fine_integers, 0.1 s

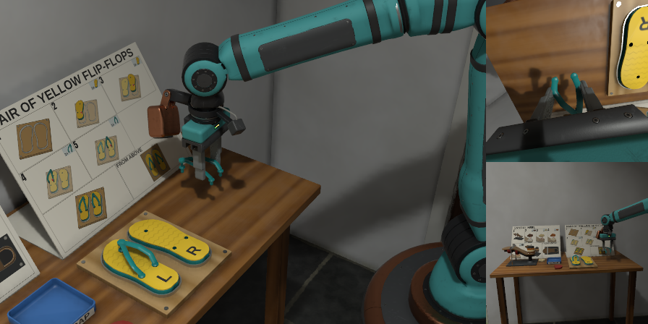R 620 277 94, 0 -1 -100, 8 100 -1, 48. Camera 108 1208 827, 35 -75 -56, -90 -43 1
62048,27669,9449,1312,31362,-146,4804

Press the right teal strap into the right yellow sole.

61756,34433,9394,1857,31309,19,3500
